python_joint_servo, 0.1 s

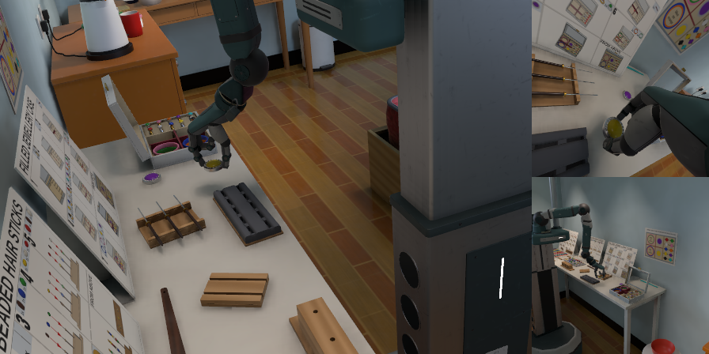R joints -51 72 115 -44 0, 332 355 72, 0 1 -100, 64 77 1, 26, tips 15 16 124, 15 71 125, 6 44 71. Torso joints 881. Base. Camera -782 513 615, 86 -21 -47, -30 -94 -14
arm.servo_j([-0.882, 1.253, 2.000, -0.766, 0.006])
arm.gripper.move(0.026)
arm.move_thumb(0.015, 0.016, 0.124)
arm.move_index(0.015, 0.071, 0.125)
arm.move_middle(0.006, 0.044, 0.071)
torso.move(0.881)
base.move(0.000, 0.000, 0.000)

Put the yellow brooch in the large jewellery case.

arm.servo_j([-0.878, 1.255, 1.992, -0.759, 0.003])
arm.gripper.move(0.011)
arm.move_thumb(0.015, 0.020, 0.125)
arm.move_index(0.015, 0.067, 0.125)
base.move(0.007, 0.000, 0.000)
